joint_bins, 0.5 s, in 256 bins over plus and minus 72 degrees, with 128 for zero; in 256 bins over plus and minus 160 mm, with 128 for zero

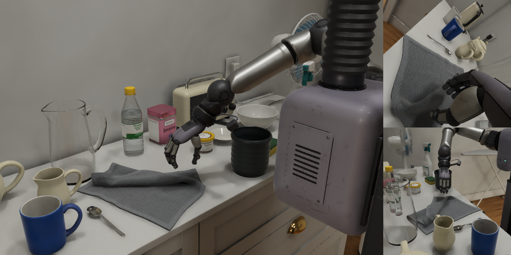R joints 118 44 47 116 -75 -24 -11, 449 -30 72, 5 0 -100, 37 93 2, 40, tips 13 13 104, 18 66 105, 3 66 105, -10 66 102. Torso joints 722. Camera -201 529 516, 69 -62 -38, -67 -74 0

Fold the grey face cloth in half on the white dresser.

123 133 131 128 136 124 113 126 128 128 128 128 128 128 128 128 128 128 128 128 128
